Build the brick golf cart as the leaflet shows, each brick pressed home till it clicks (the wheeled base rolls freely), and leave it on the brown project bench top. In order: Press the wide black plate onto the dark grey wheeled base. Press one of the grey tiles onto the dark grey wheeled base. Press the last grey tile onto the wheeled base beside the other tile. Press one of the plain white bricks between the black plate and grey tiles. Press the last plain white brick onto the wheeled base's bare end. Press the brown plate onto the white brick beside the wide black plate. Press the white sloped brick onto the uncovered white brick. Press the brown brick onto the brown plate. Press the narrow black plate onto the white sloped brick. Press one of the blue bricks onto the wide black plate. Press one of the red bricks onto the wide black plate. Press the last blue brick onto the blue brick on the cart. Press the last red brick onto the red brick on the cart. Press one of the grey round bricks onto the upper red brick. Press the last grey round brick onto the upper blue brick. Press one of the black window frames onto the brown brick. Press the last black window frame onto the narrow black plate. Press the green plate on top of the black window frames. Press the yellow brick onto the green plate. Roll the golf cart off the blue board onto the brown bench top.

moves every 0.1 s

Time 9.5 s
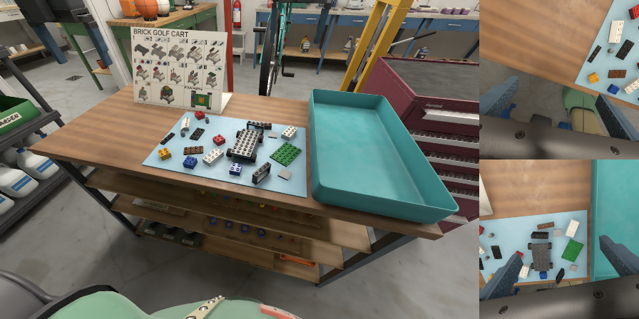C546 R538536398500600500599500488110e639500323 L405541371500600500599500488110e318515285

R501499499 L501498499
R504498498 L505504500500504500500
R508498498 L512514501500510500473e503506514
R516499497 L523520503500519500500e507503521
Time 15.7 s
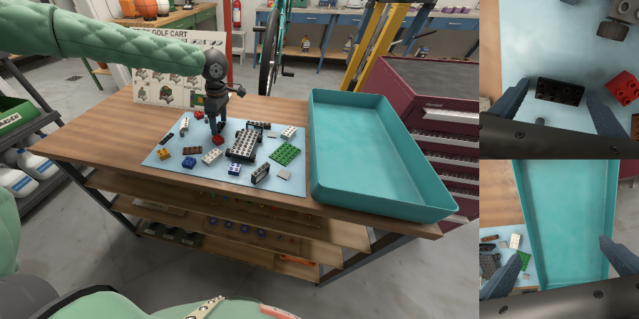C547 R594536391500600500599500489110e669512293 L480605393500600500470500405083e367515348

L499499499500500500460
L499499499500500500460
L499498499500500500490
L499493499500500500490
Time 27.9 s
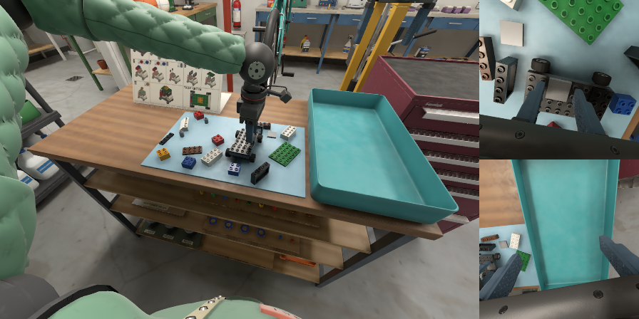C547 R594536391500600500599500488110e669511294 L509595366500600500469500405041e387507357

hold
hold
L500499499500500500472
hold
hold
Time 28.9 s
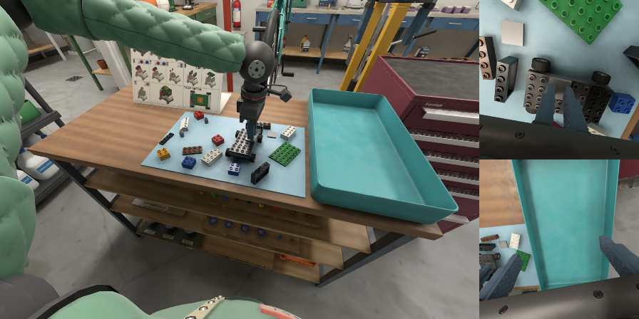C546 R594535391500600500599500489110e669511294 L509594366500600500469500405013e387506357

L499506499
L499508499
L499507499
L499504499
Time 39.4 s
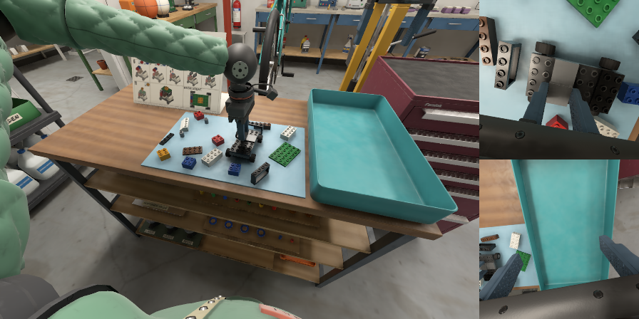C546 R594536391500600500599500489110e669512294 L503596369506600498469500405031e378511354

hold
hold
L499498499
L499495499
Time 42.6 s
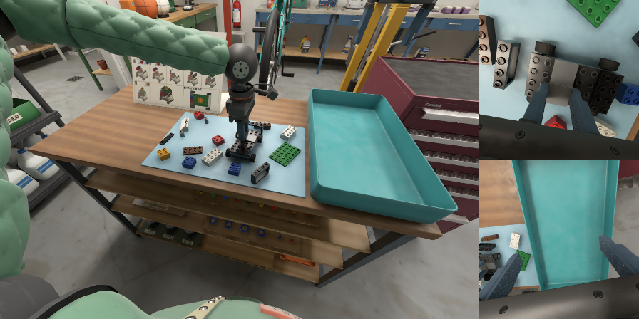C546 R594536391500600500599500488110e669512294 L503596369506600498470500405031e378511354

L499503500
hold
hold
hold
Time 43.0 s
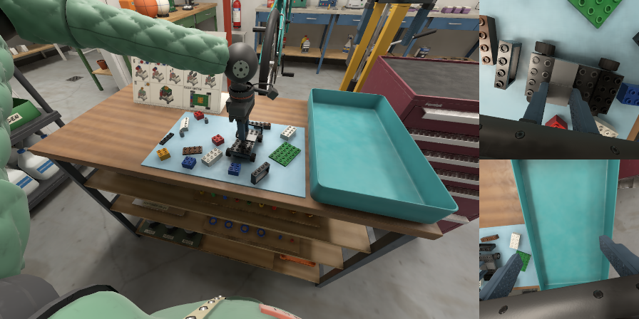C546 R594536391500600500599500489110e669512294 L503596369506600498470500405031e378511354

hold
hold
hold
L499499499
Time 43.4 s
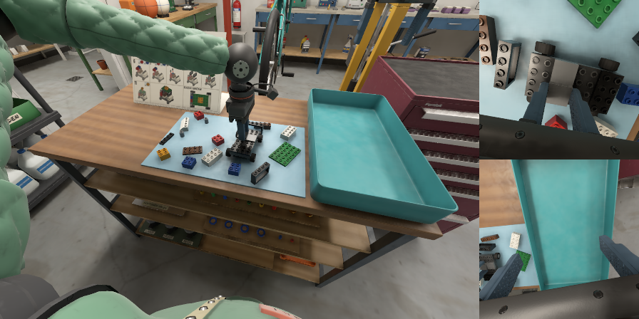C546 R594535391500600500599500489110e669512294 L503596369506600498470500405031e378511354

L499495499
hold
L500497499500499500500
hold
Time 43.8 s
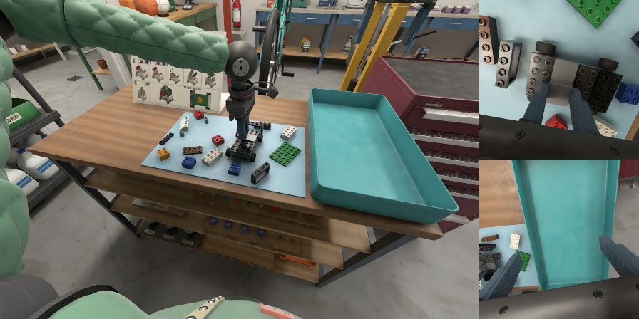C547 R594535391500600500599500489110e669511294 L503595368506600498471500404031e378510354

L500500499
L499503499
L499507499e504505504
L499506499e504504504
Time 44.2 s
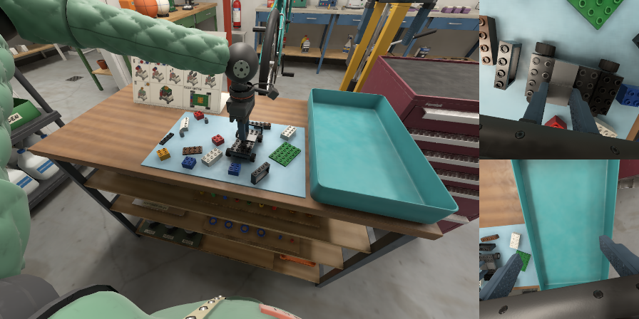C546 R594535391500600500599500488110e669512294 L503596368506600498471500404031e379510354

L499507499e503505504
L499506499
L499504499
L499503499
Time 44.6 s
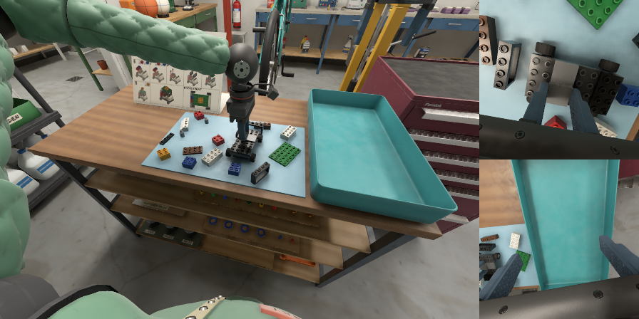C546 R594536391500600500599500488110e669512294 L503596369506600498471500404031e379510354

L499503499
hold
hold
L499500499
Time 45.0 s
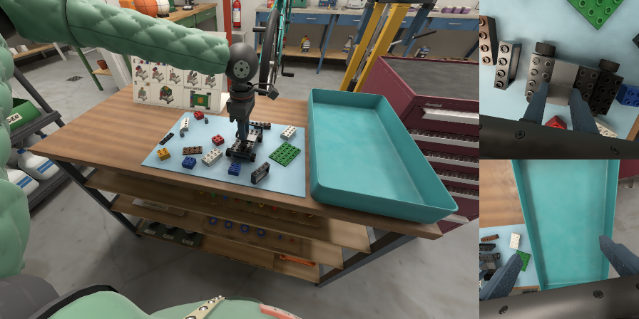C546 R594536391500600500599500489110e669512294 L503596369506600498471500404031e379510354

L499497499
L498497499501501503500
L496497499502502506500
L497498499502502505500
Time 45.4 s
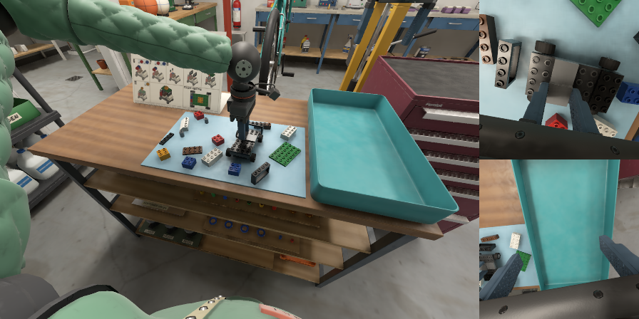C547 R594535391500600500599500489110e669511293 L503595368501600499469499405031e381508354

hold
hold
hold
hold
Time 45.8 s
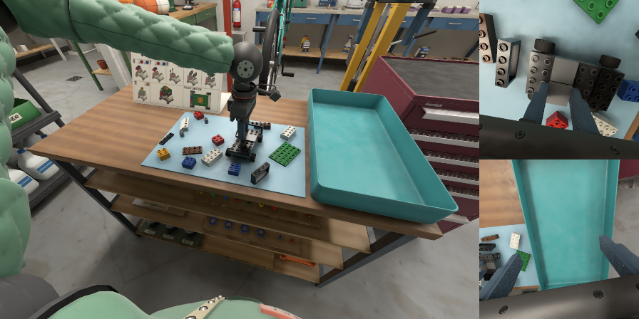C546 R594535391500600500599500489110e669511294 L502595369500600500469500405031e381508354

L499500499
L499501499
L499502499
L499503499
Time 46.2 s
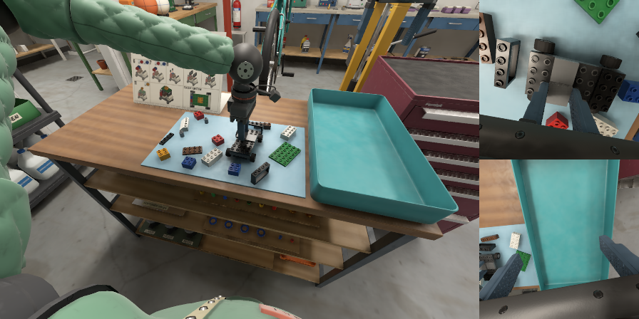C546 R594536391500600500599500488110e669512294 L502596369500600500469500405031e381508355

L499503499
L499501499
L499500499
hold
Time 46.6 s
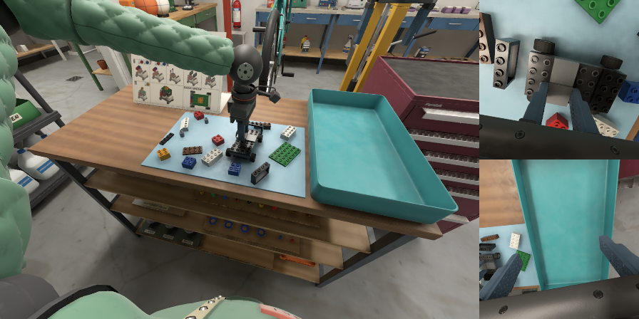C546 R594536391500600500599500489110e669512294 L503596369500600500469500405031e381508355

hold
hold
hold
L499499499
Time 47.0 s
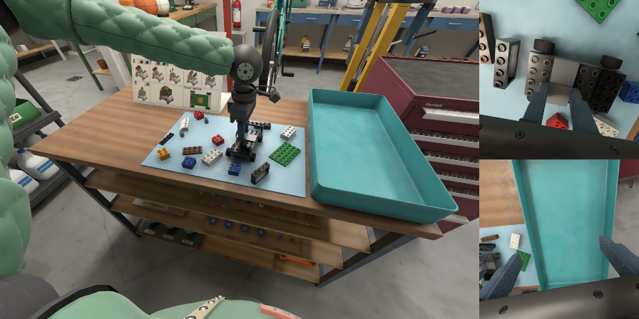C546 R594536391500600500599500489110e669512294 L503596369500600500469500405031e381508355

L499498499500500500510
hold
hold
hold
